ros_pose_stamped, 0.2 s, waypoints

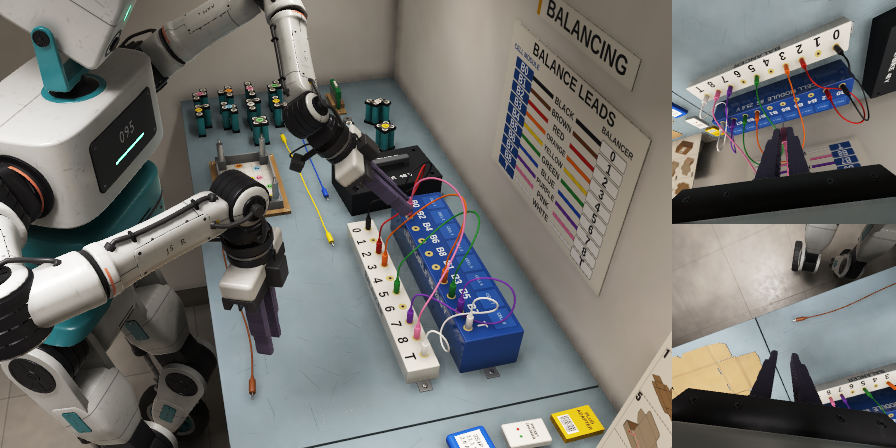R 460 -220 193, 9 0 -100, 0 100 0, 24. L 602 135 210, 65 19 -74, -27 96 1, 10. Base. Camera 730 -879 982, -19 75 -63, 97 25 0
right_pose: {position: {x: 0.4595, y: -0.2198, z: 0.1929}, orientation: {x: 0.000, y: 0.999, z: 0.000, w: 0.045}}
right_gripper: {position: 0.0245}
left_pose: {position: {x: 0.6023, y: 0.1347, z: 0.2097}, orientation: {x: -0.124, y: 0.924, z: 0.056, w: 0.359}}
left_gripper: {position: 0.0105}
base: {forward: 0.0000, left: 0.0000, turn_left: 0.000}

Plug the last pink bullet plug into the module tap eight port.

right_pose: {position: {x: 0.4601, y: -0.2188, z: 0.1925}, orientation: {x: 0.000, y: 0.999, z: 0.000, w: 0.045}}
left_pose: {position: {x: 0.6427, y: 0.1503, z: 0.1574}, orientation: {x: -0.124, y: 0.921, z: 0.057, w: 0.365}}
left_gripper: {position: 0.0000}
base: {forward: -0.0006, left: 0.0000, turn_left: 0.000}
